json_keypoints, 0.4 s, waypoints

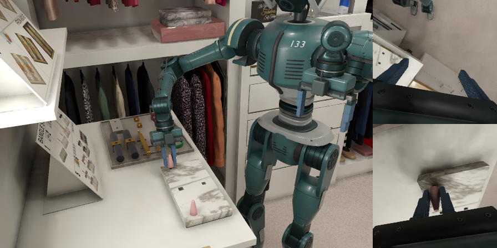R 469 -186 56, 11 27 -96, -93 36 0, 22. L 308 267 336, 0 0 -100, 0 100 0, 110. Base. Camera 1034 617 710, -56 -69 -46, -77 64 -4
{"right": {"points": [456.1, -218.5, 171.1, 488.6, -193.6, 56.3, 449.4, -178.4, 56.3]}, "left": {"points": [307.8, 266.8, 455.5, 307.8, 331.7, 335.5, 308.0, 201.7, 335.5]}, "base": [0.0, 0.0, 0.000]}

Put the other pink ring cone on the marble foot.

{"right": {"points": [455.6, -218.4, 160.6, 478.3, -189.7, 45.9, 459.7, -182.3, 45.8]}, "left": {"points": [308.1, 266.7, 455.4, 308.0, 331.7, 335.4, 308.2, 201.7, 335.5]}, "base": [-0.4, -0.2, 0.000]}
